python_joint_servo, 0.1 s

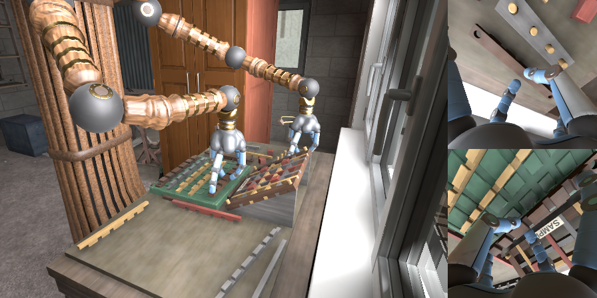R joints 40 56 -103 105 54 -88 75, 567 -72 75, -1 0 -100, 100 -10 -1, 17, tips 0 -18 178, 123 0 173, 0 19 178, -120 0 175. L joints 34 63 -89 61 66 -77 12, 808 263 65, 0 0 -100, -95 30 0, 16, tips 0 18 179, 146 0 158, 0 -18 178, -146 0 158. Torso joints 458. Base. Camera 845 -893 531, -31 87 -38, 94 33 -1
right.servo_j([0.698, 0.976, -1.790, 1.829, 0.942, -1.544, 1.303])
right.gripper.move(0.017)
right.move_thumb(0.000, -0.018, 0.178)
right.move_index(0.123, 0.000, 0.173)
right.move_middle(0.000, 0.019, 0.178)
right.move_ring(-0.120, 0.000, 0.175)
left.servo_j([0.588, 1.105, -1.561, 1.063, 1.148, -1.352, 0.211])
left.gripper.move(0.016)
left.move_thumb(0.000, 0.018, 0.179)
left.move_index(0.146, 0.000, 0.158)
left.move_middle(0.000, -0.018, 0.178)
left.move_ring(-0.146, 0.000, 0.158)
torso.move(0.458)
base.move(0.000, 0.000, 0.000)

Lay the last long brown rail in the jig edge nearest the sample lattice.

right.servo_j([0.714, 0.971, -1.792, 1.835, 0.940, -1.528, 1.294])
right.gripper.move(0.002)
right.move_thumb(0.000, 0.005, 0.162)
right.move_index(0.117, 0.000, 0.176)
right.move_middle(0.000, -0.017, 0.153)
right.move_ring(-0.116, 0.000, 0.176)
left.move_middle(0.000, -0.017, 0.179)
